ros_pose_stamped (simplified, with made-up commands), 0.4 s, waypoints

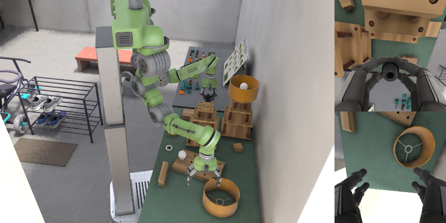R 251 -514 229, 0 0 -100, 98 -21 0, 104, tips 18 -60 147, 18 60 147, -18 60 146, -18 -60 147. L 463 125 220, 1 0 -100, -96 29 -1, 12, tips 20 13 145, 18 -14 145, -18 -14 145, -18 15 145. Base. Camera -65 -1324 1228, 15 79 -59, 98 -18 1
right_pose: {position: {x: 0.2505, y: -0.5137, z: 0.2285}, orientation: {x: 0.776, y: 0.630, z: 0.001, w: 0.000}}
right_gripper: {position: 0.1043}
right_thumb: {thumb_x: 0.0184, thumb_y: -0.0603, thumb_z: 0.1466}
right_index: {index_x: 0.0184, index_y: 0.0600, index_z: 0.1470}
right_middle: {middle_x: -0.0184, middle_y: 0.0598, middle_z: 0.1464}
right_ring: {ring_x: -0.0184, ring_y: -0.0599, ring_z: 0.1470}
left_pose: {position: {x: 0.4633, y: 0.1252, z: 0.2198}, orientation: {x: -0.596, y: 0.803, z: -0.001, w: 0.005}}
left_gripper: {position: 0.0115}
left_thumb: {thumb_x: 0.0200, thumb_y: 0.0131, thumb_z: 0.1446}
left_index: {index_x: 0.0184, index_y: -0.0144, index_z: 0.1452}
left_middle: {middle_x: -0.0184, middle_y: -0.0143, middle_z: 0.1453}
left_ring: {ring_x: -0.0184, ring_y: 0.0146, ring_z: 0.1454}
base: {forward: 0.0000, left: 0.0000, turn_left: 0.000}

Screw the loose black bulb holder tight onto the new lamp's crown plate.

right_pose: {position: {x: 0.2507, y: -0.5145, z: 0.2290}, orientation: {x: 0.775, y: 0.632, z: 0.002, w: 0.001}}
right_gripper: {position: 0.1052}
right_thumb: {thumb_x: 0.0184, thumb_y: -0.0610, thumb_z: 0.1465}
right_index: {index_x: 0.0184, index_y: 0.0601, index_z: 0.1469}
right_middle: {middle_x: -0.0184, middle_y: 0.0602, middle_z: 0.1471}
right_ring: {ring_x: -0.0184, ring_y: -0.0598, ring_z: 0.1470}
left_pose: {position: {x: 0.4291, y: 0.0477, z: 0.2942}, orientation: {x: -0.767, y: 0.642, z: 0.000, w: 0.001}}
left_gripper: {position: 0.0000}
left_thumb: {thumb_x: 0.0180, thumb_y: -0.0069, thumb_z: 0.1346}
left_index: {index_x: 0.0194, index_y: 0.0176, index_z: 0.1272}
left_middle: {middle_x: -0.0174, middle_y: 0.0177, middle_z: 0.1273}
left_ring: {ring_x: -0.0174, ring_y: -0.0183, ring_z: 0.1264}
base: {forward: 0.0004, left: -0.0006, turn_left: 0.000}
